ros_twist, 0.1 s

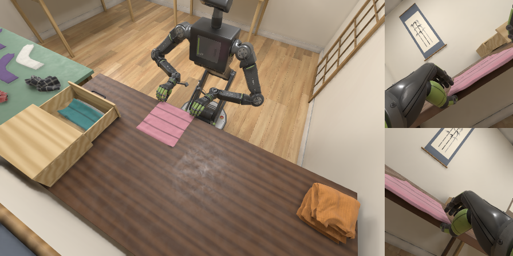R 441 -139 16, 81 7 -58, 58 3 81, 28, tips 15 17 124, 21 61 125, 4 60 125, -13 60 122, -27 61 109. L 439 88 18, 81 -12 -57, -56 8 -82, 26, tips 15 -17 124, 21 -57 126, 4 -59 126, -13 -60 122, -28 -62 109. Base. Camera 1072 392 886, -51 -24 -83, -49 87 5

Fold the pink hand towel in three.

right_twist: {linear: {x: 0.000, y: -0.001, z: 0.005}, angular: {x: 0.00, y: 0.00, z: 0.00}}
right_gripper: {position: 0.024}
right_thumb: {thumb_x: 0.000, thumb_y: 0.000, thumb_z: 0.000}
right_index: {index_x: 0.000, index_y: -0.015, index_z: 0.000}
right_middle: {middle_x: 0.000, middle_y: -0.015, middle_z: 0.000}
right_ring: {ring_x: 0.000, ring_y: -0.015, ring_z: 0.000}
right_little: {little_x: 0.000, little_y: -0.015, little_z: 0.000}
left_twist: {linear: {x: 0.005, y: 0.001, z: 0.004}, angular: {x: 0.00, y: 0.00, z: 0.00}}
left_gripper: {position: 0.021}
left_thumb: {thumb_x: 0.000, thumb_y: 0.000, thumb_z: 0.000}
left_index: {index_x: 0.000, index_y: 0.018, index_z: 0.001}
left_middle: {middle_x: 0.000, middle_y: 0.019, middle_z: 0.000}
left_ring: {ring_x: 0.000, ring_y: 0.015, ring_z: 0.000}
left_little: {little_x: 0.000, little_y: 0.016, little_z: 0.000}
cmd_vel: {linear: {x: 0.000, y: 0.000}, angular: {z: 0.00}}
